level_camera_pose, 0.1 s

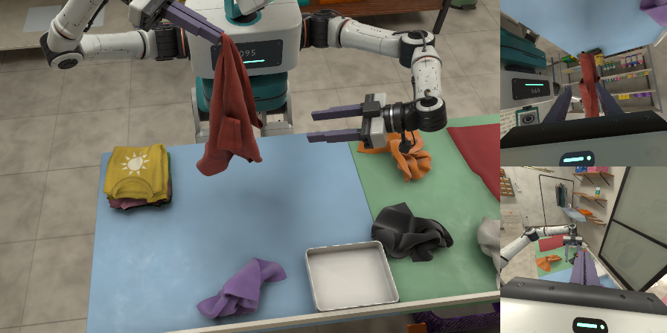R -75 599 784, 87 33 -37, -39 0 -92, 2. L 147 831 741, -90 38 21, -23 0 -97, 60. Base. Camera 1115, -1 80 60, 100 1 0
R481650446587533463461500408002 L537708435410538521477500403060 B500500500

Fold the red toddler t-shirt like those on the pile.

R481650446587533463461500408000
